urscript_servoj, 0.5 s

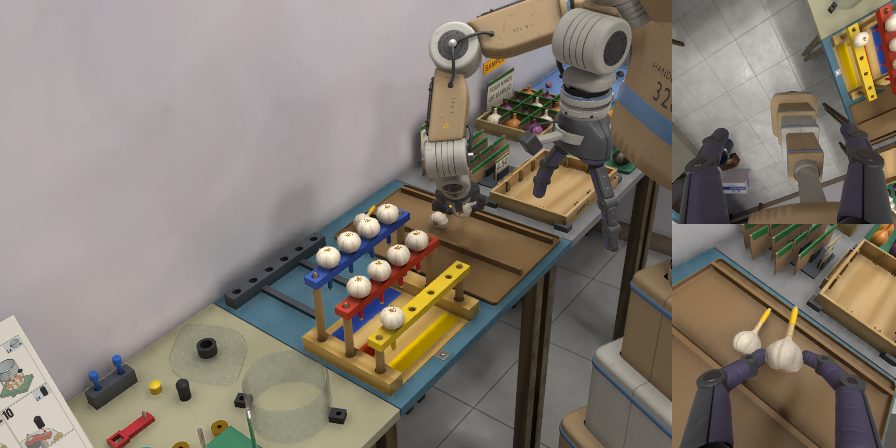R joints 78 31 -136 85 -77 -3 -4, 223 -474 73, -40 -50 -77, -86 50 13, 35, tips 0 -26 145, 0 26 146. L joints 133 0 -116 80 -73 46 -102, 399 92 430, 0 0 -100, 0 -100 0, 126, tips 0 75 146, 0 -74 147. Torso joints 633. Base. Camera 989 771 994, -29 -79 -54, -91 40 -8
servoj([1.3528, 0.5411, -2.3771, 1.4859, -1.3364, -0.0505, -0.0629]) # right
rq_move(183) # right
set_thumb([0.000, -0.026, 0.145]) # right
set_index([0.000, 0.026, 0.146]) # right
servoj([2.3199, -0.0035, -2.0229, 1.4008, -1.2715, 0.8071, -1.7884]) # left
rq_move(0) # left
set_thumb([0.000, 0.075, 0.146]) # left
set_index([0.000, -0.074, 0.147]) # left
set_torso([0.633])
set_base([0.000, 0.000, 0.0000])

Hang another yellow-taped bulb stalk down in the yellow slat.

servoj([1.7796, 0.7537, -2.3074, 2.0447, -1.3707, -0.0956, 0.4563]) # right
rq_move(213) # right
set_thumb([0.000, -0.015, 0.143]) # right
set_index([0.000, 0.010, 0.142]) # right
servoj([2.3185, -0.0015, -2.0231, 1.4011, -1.2721, 0.8054, -1.7902]) # left
set_base([0.000, 0.000, -0.0003])
